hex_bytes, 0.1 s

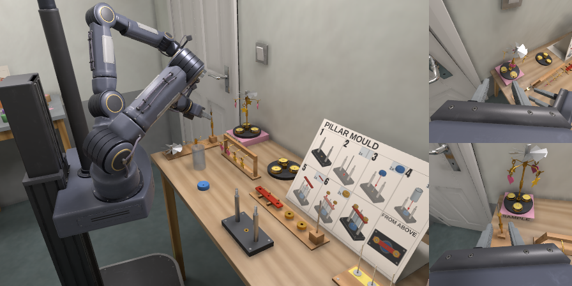R -71 547 1368, 58 60 54, 68 0 -73, 34. L -77 391 1523, 74 66 -10, -14 0 -99, 50. Camera 699, -3 45 89, 100 6 0

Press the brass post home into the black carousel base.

7FD7F1892800800800B047FF8027FC8008008008B8
